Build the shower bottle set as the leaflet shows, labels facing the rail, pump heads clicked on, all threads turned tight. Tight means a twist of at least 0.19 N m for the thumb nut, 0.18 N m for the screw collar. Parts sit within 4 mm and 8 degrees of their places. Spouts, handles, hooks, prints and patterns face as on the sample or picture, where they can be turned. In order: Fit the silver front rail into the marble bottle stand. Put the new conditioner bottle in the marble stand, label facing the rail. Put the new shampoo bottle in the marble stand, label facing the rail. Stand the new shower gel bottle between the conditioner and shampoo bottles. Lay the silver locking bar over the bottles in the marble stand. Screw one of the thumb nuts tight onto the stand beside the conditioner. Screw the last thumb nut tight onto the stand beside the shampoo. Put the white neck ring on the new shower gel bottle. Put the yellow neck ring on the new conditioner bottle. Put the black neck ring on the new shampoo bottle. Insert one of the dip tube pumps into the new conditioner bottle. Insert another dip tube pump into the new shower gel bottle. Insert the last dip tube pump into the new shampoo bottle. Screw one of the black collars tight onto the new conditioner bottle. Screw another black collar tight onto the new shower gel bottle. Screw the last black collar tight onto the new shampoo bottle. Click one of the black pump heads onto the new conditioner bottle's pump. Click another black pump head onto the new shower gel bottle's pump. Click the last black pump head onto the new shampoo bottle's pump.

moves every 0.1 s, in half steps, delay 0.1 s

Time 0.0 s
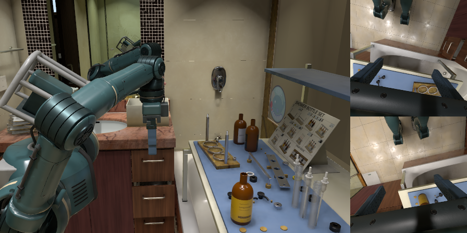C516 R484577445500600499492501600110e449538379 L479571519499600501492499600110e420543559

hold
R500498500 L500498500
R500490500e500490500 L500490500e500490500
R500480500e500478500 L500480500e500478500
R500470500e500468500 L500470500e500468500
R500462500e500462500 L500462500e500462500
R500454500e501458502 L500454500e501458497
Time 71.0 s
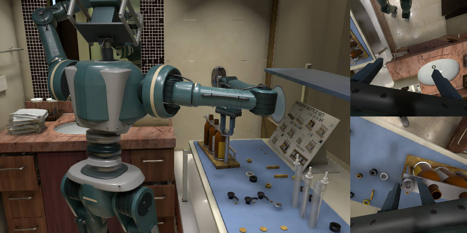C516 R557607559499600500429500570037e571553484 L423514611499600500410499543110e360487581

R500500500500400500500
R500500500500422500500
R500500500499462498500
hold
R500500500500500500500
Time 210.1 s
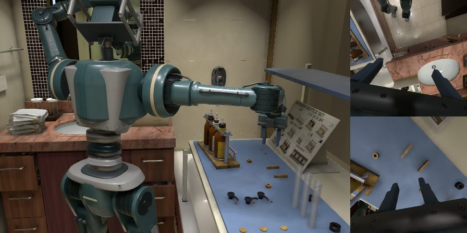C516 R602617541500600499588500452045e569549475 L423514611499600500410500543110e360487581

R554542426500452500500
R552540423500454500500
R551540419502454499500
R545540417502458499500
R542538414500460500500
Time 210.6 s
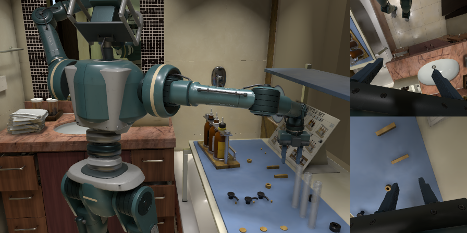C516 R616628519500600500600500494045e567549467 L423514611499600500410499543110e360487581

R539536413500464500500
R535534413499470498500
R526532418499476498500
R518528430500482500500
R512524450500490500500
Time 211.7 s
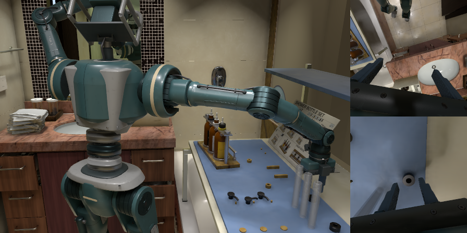C516 R626641489500600500597500526045e565550463 L423514611499600500410499543110e360487581

R499520498
R500524500
R501524502500498500500
R500520500
R499514498
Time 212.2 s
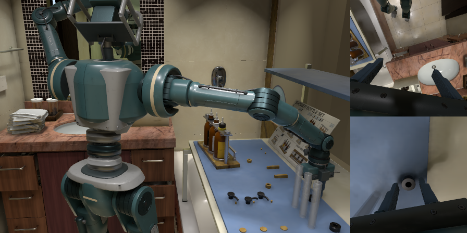C516 R626647489500600500596500527045e566551465 L423514611499600500410499543110e360487581

hold
hold
R500500500
hold
R500500500500500500477
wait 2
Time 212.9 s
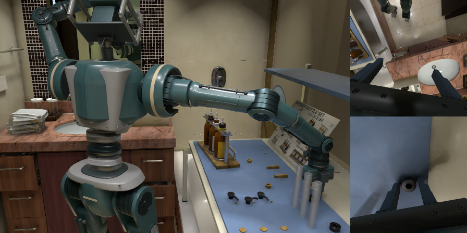C516 R626648489500600500596500527037e566552466 L423514611499600500410499543110e360487581

hold
hold
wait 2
R501490502500494500500
R498482505500484500500
R488476521500468500500
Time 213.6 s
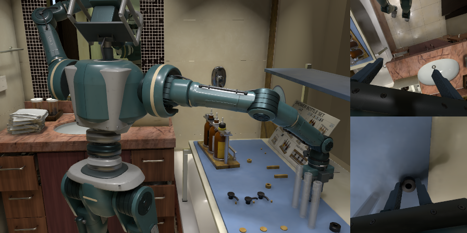C516 R626647489500600500596500528030e566552466 L423514611499600500410499543110e360487581

R477474541500454500500
R466468560500446500500
R457462573498442501500
R453456579500442500500
R453454579500446500500
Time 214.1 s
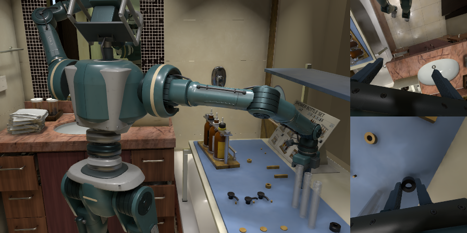C516 R619639502500600499575501566030e565549462 L423514611499600500410499543110e360487581

R452454577501446502500
R450452578501446502500
R450450574500448500500
R450446574500446500490
R449444570500446500500
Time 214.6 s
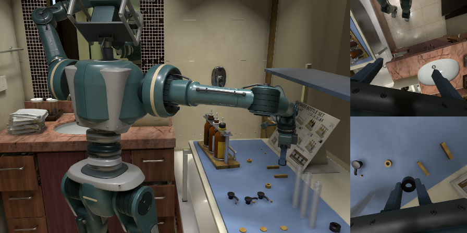C516 R606625524500600500532500595030e566548464 L423514611499600500410499543110e360487581

R446444569498444501500
R446444565499444503500
R446444565501444502500
R444442565500442500500
R442444564500442500500e511492548 Le500500500
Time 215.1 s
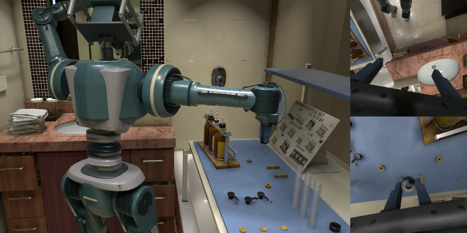C516 R592609543500600500478500598030e568549471 L423514611499600500410499543110e360487581

R437446564501444502500
R437450564500446500500
R435456565500446500500
R434462568500446500500
R433468570500448500500
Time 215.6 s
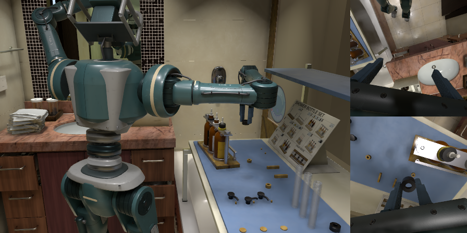C516 R575595562500600500431500572030e571547486 L423514611499600500410499543110e360487581

R434472572500452500500
R433478575501454502500
R434486577501456502500
R442494571500460500500
R452500562500462500500e479490569
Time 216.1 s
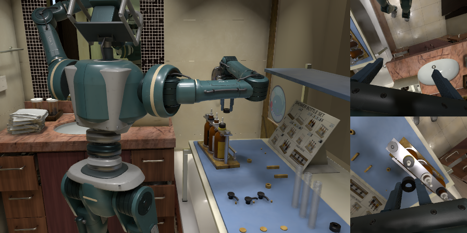C516 R557588583500600500406500533030e570546509 L423514611499600500410499543110e360487581

R467506542500470500500
R481508522502480499500
R493508510502488499500
hold
R500500500
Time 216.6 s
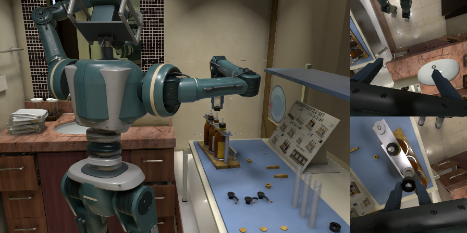C516 R549589593501600500400501508030e567545520 L423514611499600500410499543110e359486581

hold
R499502498
R499512498499500503500
R501522497
R502528499
R500528500498500501500
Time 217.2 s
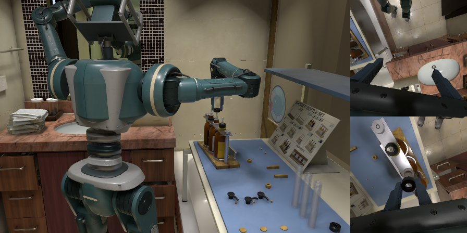C516 R549591593499600499400499508030e567546520 L423514611499600500410499543110e359486581

R500528500
R500528500
R500522500
R500514500
R500508500
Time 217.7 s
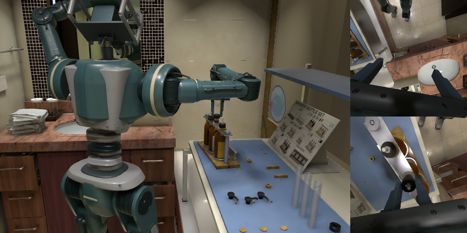C516 R549598593499600498400499508030e567549520 L423514611499600500410499543110e360486581

hold
hold
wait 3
R498504501
R498510501
R500512500
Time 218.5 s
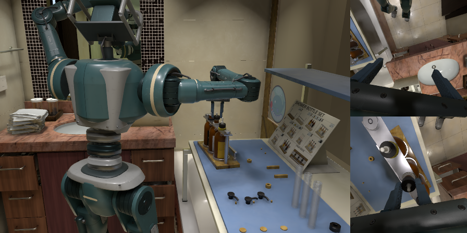C516 R549600593499600499400499508030e567550520 L423514611499600500410499543110e360486581

R500510500
hold
R500502500
hold
hold
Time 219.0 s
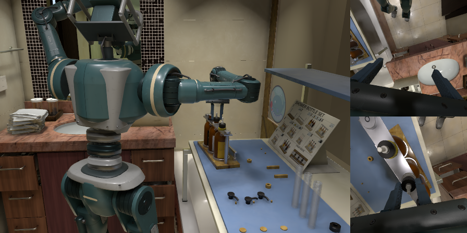C516 R549602593499600499400499508030e567551520 L423514611499600500410499543110e360486581

hold
hold
hold
hold
R500506500500516500500
R500512500500534500500
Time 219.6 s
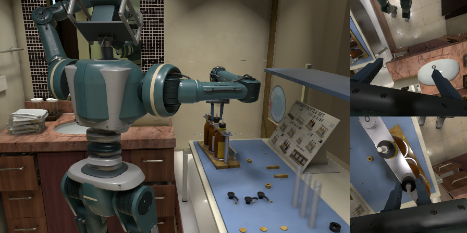C516 R549602593499600499400499510030e567551520 L423514611499600500410499543110e360486581

R500512500501562502500
R502512499499588503500
R500512500499600503500
R499512498500604500500
R499512498500602500500
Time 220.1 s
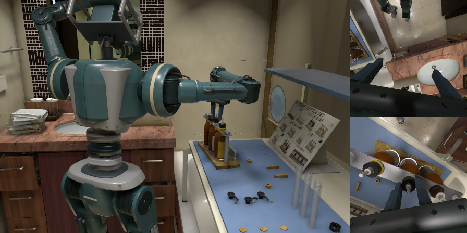C516 R549602593499600500432499573030e567552519 L423514611499600500410499543110e359486581

R499512498501600502500
R499512498501602502500e503500492
R498512501500604500500
R498512501500604500500
R498512501500602500500
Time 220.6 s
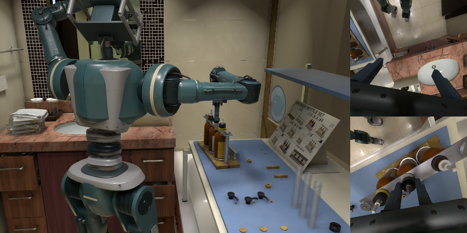C516 R549603593499600501521500598030e567552519 L423514611499600500410499543110e359486581

R497512499500602500500
R497512499500600500500
R498512501500600500500
R498512501500602500500
R498512501500602500500
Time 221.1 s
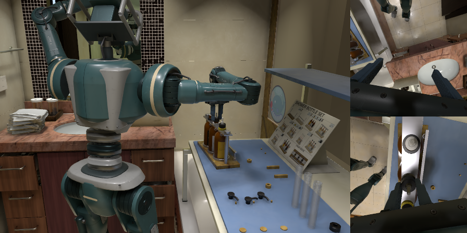C516 R549603593500600501592500539030e567553519 L423514611499600500410499543110e359486581

R498512501500602500500e499502503
R498512501500602500500e499502503
R498514501499604498500e499502503
R498514501499602498500
R499514503500600500500
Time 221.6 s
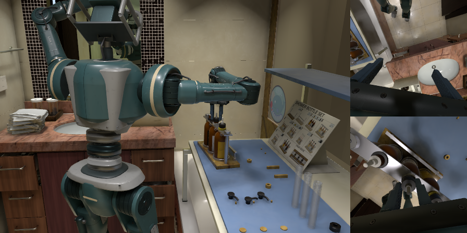C516 R549603593501600500584499446030e567553519 L423514611499600500410499543110e360487581

R501514502498602501500
R500514500498604501500
R500514500500602500500
R500514500500600500500
R502514499498602501500
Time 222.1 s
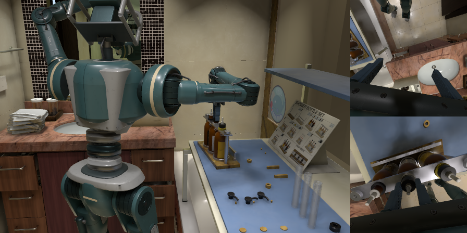C516 R549603593501600499504499400030e567554520 L423514611499600500410499543110e360487581

R502514499498604501500
R502514499498602501500
R502512499498596501500
R500506500498574501500
R500500500500546500500
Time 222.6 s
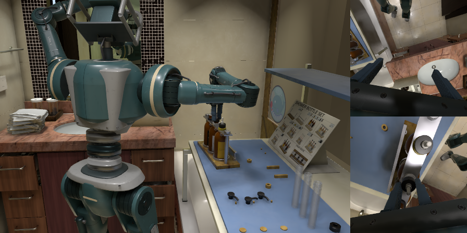C516 R549603593500600498423499436030e567555520 L423514611499600500410499543110e360487581

R500500500500522500500
hold
R500500500500502500500
hold
R500500500500500500510
hold
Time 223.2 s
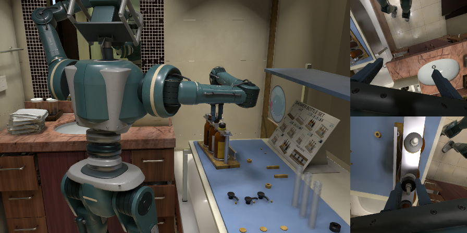C516 R549603593500600498414499449030e567556520 L423514611499600500410499543110e360487581

hold
hold
R500500500500492500500
R500500500500454500500e502488499
R500498500500414500500
